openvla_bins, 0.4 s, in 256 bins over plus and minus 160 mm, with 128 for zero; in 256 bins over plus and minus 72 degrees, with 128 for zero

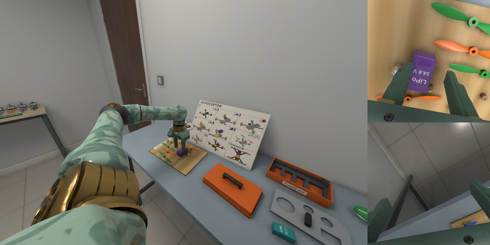R 439 448 -86, 0 90 44, -50 -38 78, 110. L -25 143 710, 0 90 44, -75 -29 59, 46. Base. Head 60 26. Camera 501, 0 -90 -44

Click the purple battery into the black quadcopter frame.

128 128 128 128 128 128 255 132 133 129 128 129 128 106 128 128 128 128 128
